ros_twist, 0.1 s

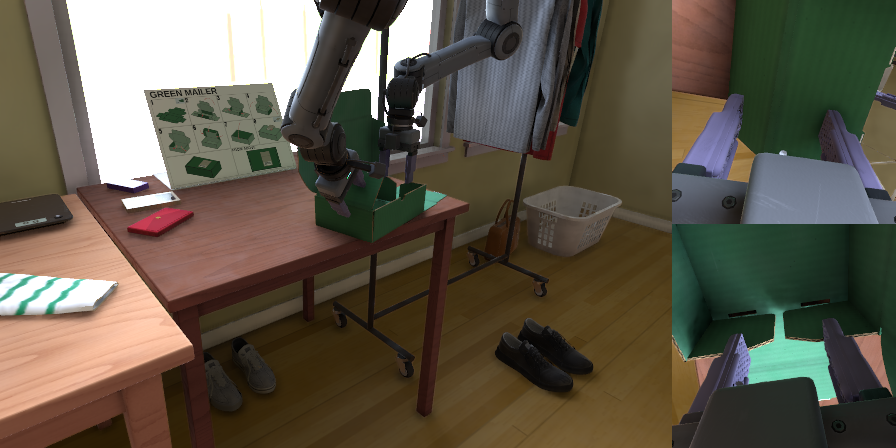R 197 -105 84, 1 0 -100, 100 -3 1, 63. L 179 149 101, 13 -69 -71, -5 -72 69, 65. Base. Camera -309 948 429, 51 -77 -39, -83 -55 1

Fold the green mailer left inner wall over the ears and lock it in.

right_twist: {linear: {x: 0.000, y: 0.000, z: 0.000}, angular: {x: 0.00, y: 0.00, z: 0.00}}
right_gripper: {position: 0.065}
left_twist: {linear: {x: -0.002, y: -0.070, z: -0.022}, angular: {x: 0.48, y: -0.02, z: 0.01}}
left_gripper: {position: 0.065}
cmd_vel: {linear: {x: 0.000, y: 0.000}, angular: {z: 0.00}}
